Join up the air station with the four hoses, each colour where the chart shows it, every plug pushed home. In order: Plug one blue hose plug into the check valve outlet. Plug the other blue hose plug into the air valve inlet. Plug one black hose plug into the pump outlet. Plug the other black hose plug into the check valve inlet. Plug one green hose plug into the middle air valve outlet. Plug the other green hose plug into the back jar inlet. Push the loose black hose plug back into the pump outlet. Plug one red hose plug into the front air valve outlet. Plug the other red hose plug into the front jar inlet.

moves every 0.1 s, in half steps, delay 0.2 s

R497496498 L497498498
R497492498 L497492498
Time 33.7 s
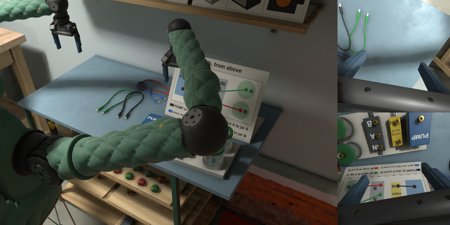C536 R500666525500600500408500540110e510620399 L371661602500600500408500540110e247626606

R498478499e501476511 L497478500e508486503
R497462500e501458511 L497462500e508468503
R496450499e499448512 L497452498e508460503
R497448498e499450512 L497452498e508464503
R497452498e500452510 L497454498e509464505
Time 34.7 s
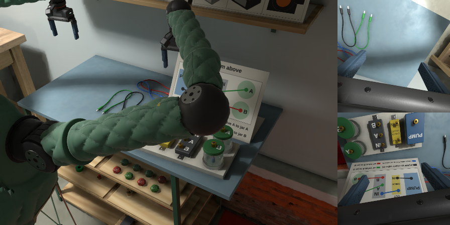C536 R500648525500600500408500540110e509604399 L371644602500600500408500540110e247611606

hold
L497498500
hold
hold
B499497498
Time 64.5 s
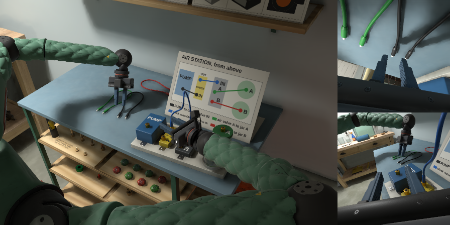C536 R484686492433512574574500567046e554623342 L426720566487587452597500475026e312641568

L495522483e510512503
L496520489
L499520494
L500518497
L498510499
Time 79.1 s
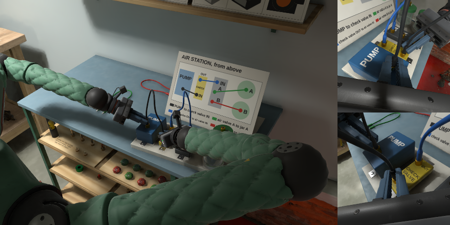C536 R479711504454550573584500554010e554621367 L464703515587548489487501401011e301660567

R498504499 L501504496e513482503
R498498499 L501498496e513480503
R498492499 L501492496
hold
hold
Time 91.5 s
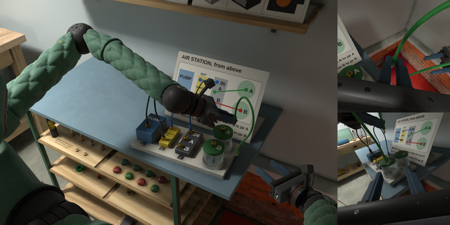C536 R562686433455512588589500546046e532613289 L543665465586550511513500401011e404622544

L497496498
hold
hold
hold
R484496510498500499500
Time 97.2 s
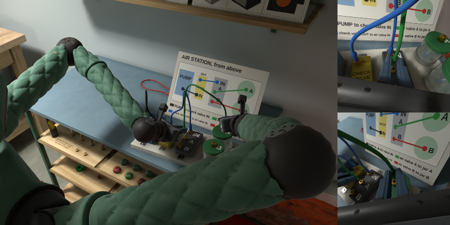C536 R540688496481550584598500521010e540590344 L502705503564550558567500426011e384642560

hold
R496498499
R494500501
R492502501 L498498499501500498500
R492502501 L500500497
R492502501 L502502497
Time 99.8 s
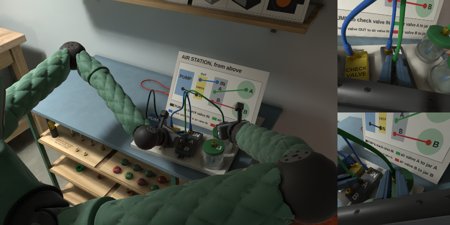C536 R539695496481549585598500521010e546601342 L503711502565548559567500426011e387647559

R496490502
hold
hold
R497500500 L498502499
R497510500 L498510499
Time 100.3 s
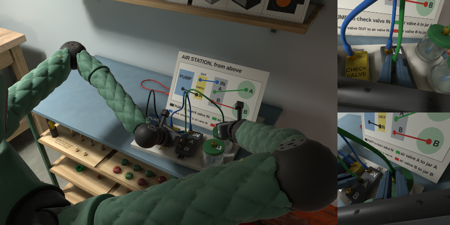C536 R539695496481551584598500521010e544597344 L503711502564550558567500426011e386646559

R497512500 L498512499
hold
R497510500 L499510502
R497506500496500499519 L499506502498500503518
R497502500 L499502502e505498497
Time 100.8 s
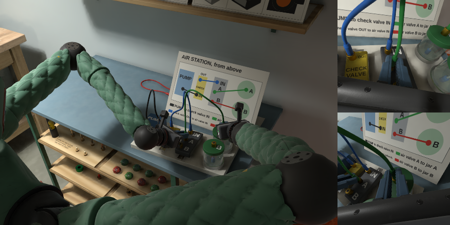C536 R539695496482548586598500521010e547602341 L503711502565548559568500426011e387647559

R497498500 L499498502
hold
L495494496
hold
R496494499
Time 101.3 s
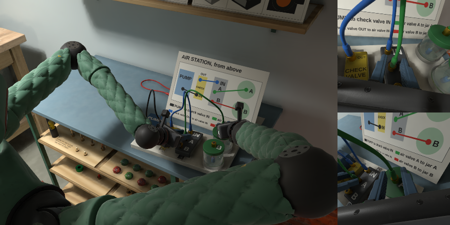C536 R539696497482550585598500521029e545600342 L503711503564549559568500426029e387646559

hold
hold
hold
hold
R500486480 L489476494
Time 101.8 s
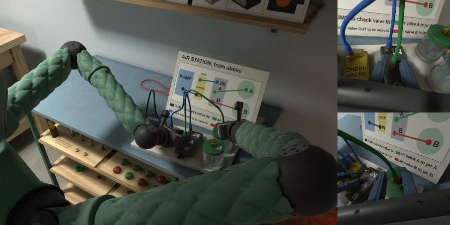C536 R539695497482550585598500521029e545599343 L503711502564550559568500426029e387646559

R505474461 L483456486
R507460452 L474442477e493470499
R505454448 L467438474e490464500
R501448434502498501500e460444466 L445436480492494507500e478464503
R490448421504494501503e458452450 L420440486486488515500e463468512
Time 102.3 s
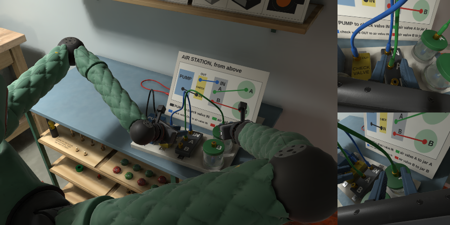C536 R540688487482550585598500521029e539591334 L498700498564549559567500426029e385639559

R473464408507488501500e470484428 L398454501477480523500e442478518
R456482397510484503505e478512412 L384470516468474528500e425490525
R448492391512482504500e479522407 L377476523463470532500e409498528
R445496391512482504503e475522409 L375478527459470529500e402506528
R446498394511482506500e473522418 L383480536459466526500e393514526
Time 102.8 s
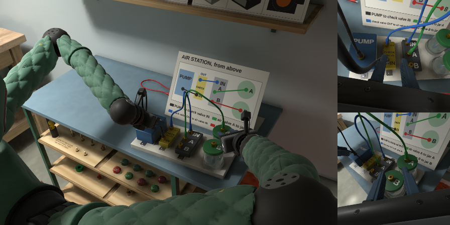C536 R533680461472542586595500531034e529588309 L471689499540574553580499440028e367633564

R446500394511480506503e468520424 L392484550457462525500e392522522
R445504391515474507500e469522433 L412490571457456522500e391530519
R449508394518472509504e476522446 L435496586460452515500e402532512
R455518396519468512500e491530460 L460504600464450510500e417534509
R460522405519466515500e508538476 L479506608469450507500
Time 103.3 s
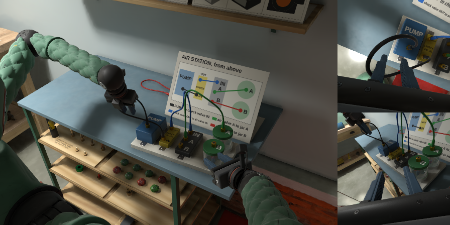C536 R519681432453528584587500549044e518593285 L445686515509596528596499474028e336638569

R471520429516470512500e519538489 L494508612475452503500
R480516451511478509500e520532498 L501508615474452500500
R486506476505488504500 L504504615476456499500
L512504618477456494500
L524506615477458490500
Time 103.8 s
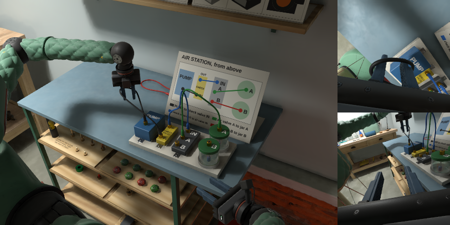C536 R513686415434512574575500566044e518599280 L445689541499600505599500515028e324644570

L535508614477458490500
L542506612479460488500
L546510613480460487497e526520503
L545518609482462484500
L549528607481464482500
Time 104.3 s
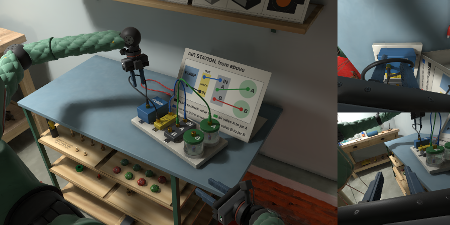C536 R513686415433512573574500567044e519599281 L455693573510598481585501553028e324653571

R496496499 L555536602482466481500
L563542598485468480500
L562542589488472483500
L555544576490478484500
L541554552494484488500
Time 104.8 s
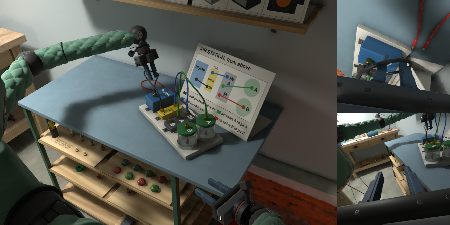C536 R513686415433512573574500567044e518599280 L469701596530591470569501572023e332661571

L524560531499488492500
L516556512501492496500
L507540498
L502518494
hold
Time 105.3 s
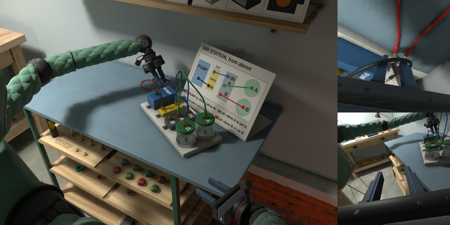C536 R513686415433513573574500567044e518599280 L478717605540586469561500579025e340671571

hold
L497500500
hold
hold
hold
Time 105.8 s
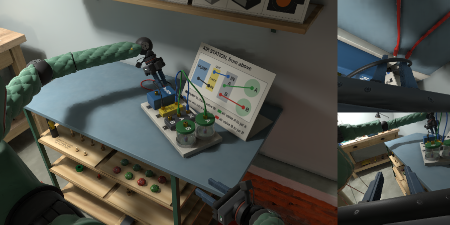C536 R513686415433512573574500567044e518599280 L478718605540587470561500579025e340672570

L498498499
hold
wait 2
L500480500498500496500
L501462498495500493500
L501452496493500492500
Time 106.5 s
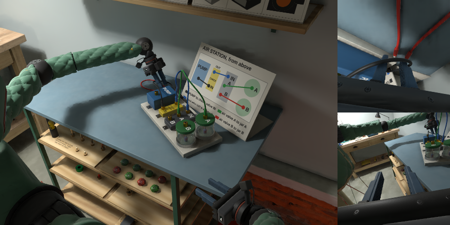C536 R513686415433512573574500567044e518599280 L479717605540586469561500579025e340672570

L504450495493500489500
L504448495493500489500
L502450497492500491500
L502448497492500491500
L504448495493500489500
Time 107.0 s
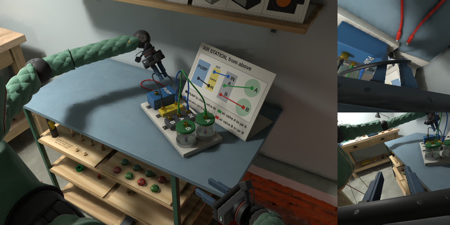C536 R513686415433512573574500567044e518599280 L480703604547580463561500579025e339670571

L504448495493500489500
L502448497493500489500
L502454497493500492500
L502462497495500493500
L500478497
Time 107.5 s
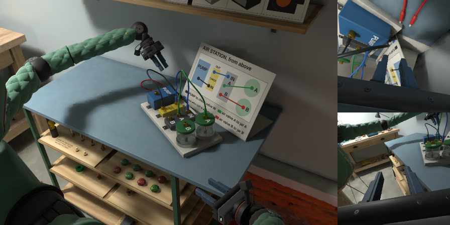C536 R513686415433512573574500567044e518599280 L482690603554573458561500579025e339668571

hold
hold
hold
Re512520497
Re512538484
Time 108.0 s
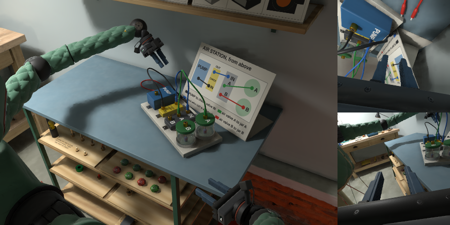C536 R513686415433512573574500567044e518599280 L482688603555572458561500579025e339668571

Re510550475
Re508554473
Re508554476
Re509552479 L497496500
Re507552478
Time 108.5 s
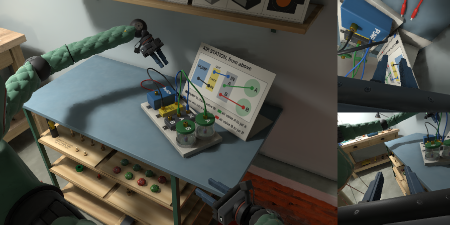C536 R513686414433512573574500567044e518606275 L482688603555572458561500579025e339668571

Re508552481
Re508552483
Re508550486
Re509548489
Re507546488
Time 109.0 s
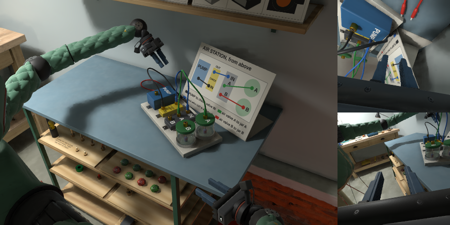C536 R513686415433512573574500567044e517619267 L482688603555572458561500579025e339667571

Re507546491
Re507546491
Re508544493
Re508542493
Re508540496
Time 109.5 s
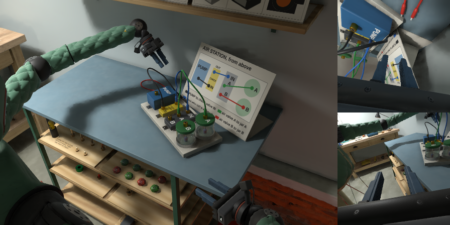C536 R513686415433512573574500567044e517626263 L482688603555572458561500579025e339668571

Re508538496
Re508540499
Re507538495
Re507538498
Re507532498
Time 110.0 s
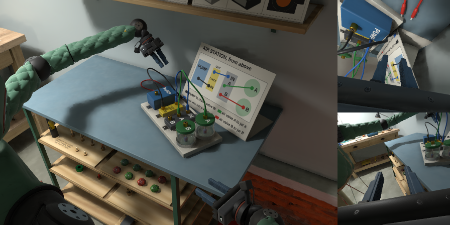C536 R513686415433512573574500567044e516634260 L482688603555572458561500579025e339667571

Re507532498
Re509532502
Re509532502
Re507530501
Re508530503
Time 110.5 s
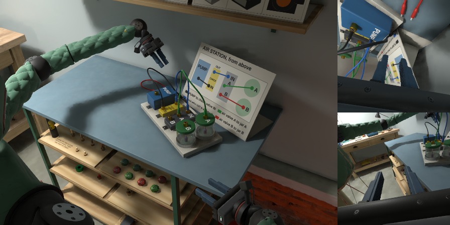C536 R513686414433512573574500567044e515641258 L482688603555572458561500579025e339667571

Re508530503
hold
Re509524505
Re508532503
hold
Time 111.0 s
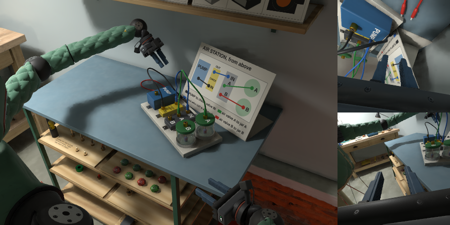C536 R513686414433512573574500567044e514647256 L482688603555572458561500579025e339667571

Re508524503
Re508526503
Re508526503
hold
Re508522503
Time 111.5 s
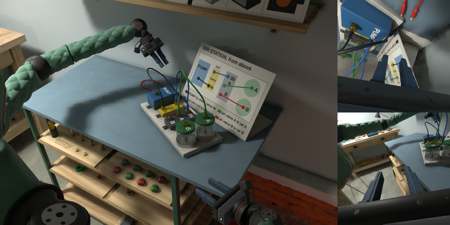C536 R513686414433512573574500567044e514653255 L482688603555572458561500579025e339667571

Re508528503
hold
Re509520507
Re508524506 Le511498499
Re507522508
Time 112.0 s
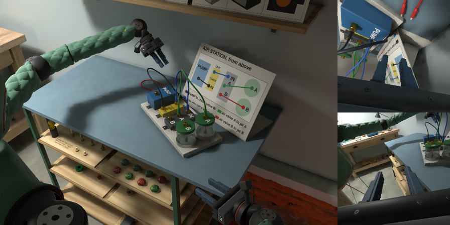C536 R513686414433512573574500567044e513657255 L482688603555572458561500579025e339667571

Re507518508
Re506522505
Re508520509
Re508520509
hold
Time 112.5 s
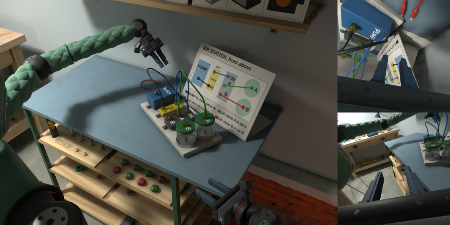C536 R513686414433512573574500567044e512665254 L482688603555572458561500579025e339667571

Re510508510
hold
hold
hold
R490496520497504498503
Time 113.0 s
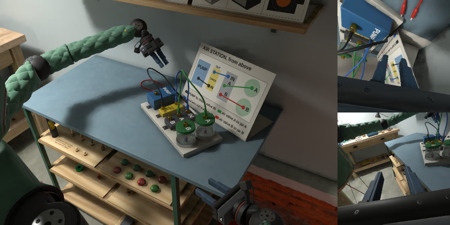C536 R513686414433512573574500567044e512667254 L482688603555572458561500579025e339667571

R482494542494506495506
R473492563489508491500
R470492578484510488510
R465492590484514485500
R461490599481516485514
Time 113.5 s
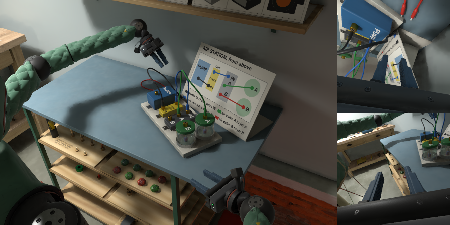C536 R508685427438522576578501563044e521664261 L482688603555572458561500579025e339667571

R460488603481516485500
R461488602481514485504
R460488600480516487500e579464626
R460488600481518488504e576452636
R461490599483518489500e568444640
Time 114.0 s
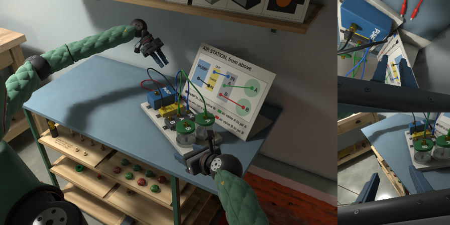C536 R499684453452542577585500553062e537660281 L482688603555572458561500579025e339667571

R459496598482520491503e561438646
R460498593485524493500
R460500590489526494504e539464648
R459506588491530495500e533488653
R456510592492536497503
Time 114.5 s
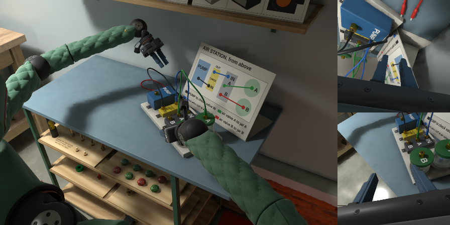C536 R489683480470557577593501536073e554644318 L482688603555572458561500579025e339667571

R454514594497540498500
R450518596498544499503e507510686
R450520593501546498500e493514690
R452520587504546498500e479522686
R453522583507548498504e466546687
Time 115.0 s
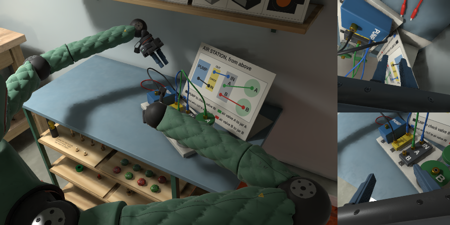C536 R476687506498561579600500502079e559643362 L482688603555572458561500579025e338667571

R452522581507550498500
R453524580507548498503e439560678
R453522580508548496500e428560670
R452526577505550497503e414546661 Le521504499
R450526580505552497500e401538659
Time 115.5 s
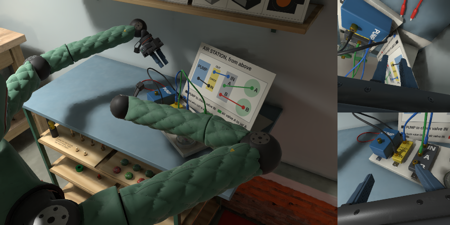C536 R462694531537556574589500455086e545655420 L482688603555572457561500579025e338666571

R451524579505550494503e392512644
R451528579505550494500e379474639
R460522573504546495500e380438617
R482522562501536496500e402440583
R505520552502526497500e427452555
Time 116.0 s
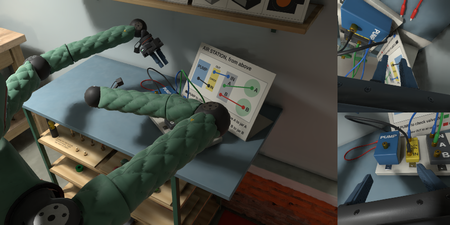C536 R448703554568552552560500420092e515651458 L482688603555572457561500579025e338667571

R531520542501516498500e451448530
R545516533e477456510
R541510522e493484502
R527508514
hold
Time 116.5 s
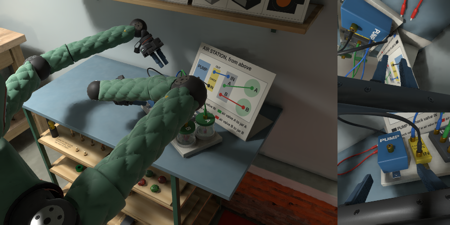C536 R456708566576550542549500413092e504637465 L482688603555572458561500579025e339666571

R503498500
hold
hold
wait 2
R502498497
R504498495
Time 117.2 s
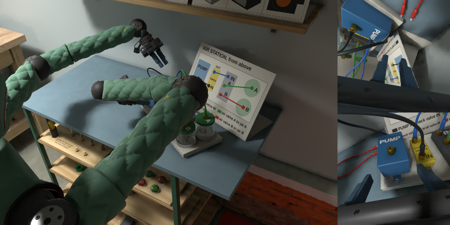C536 R457709567576550542549500413092e505637465 L482688603555572458561500579025e338666571

hold
hold
hold
R513500505
R527506514
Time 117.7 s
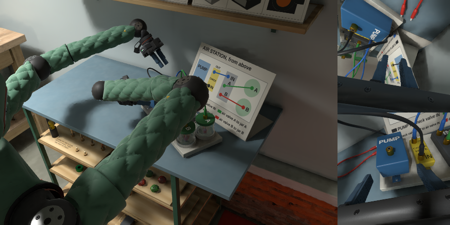C536 R458709566575550542549500413092e505638464 L482688603555572458561500579025e338666571

R538510517
R539512518
R538510520
R533508516
R526506513
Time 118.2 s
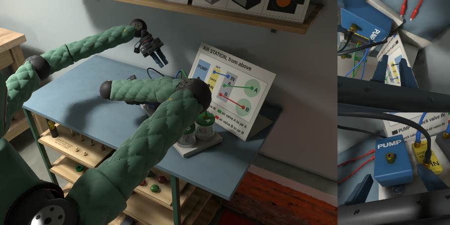C536 R467713572576550542549499413092e508640463 L482688603555572458561500579025e338666571

R523506510
R523506510e496512505
R521504509
R510500503
hold
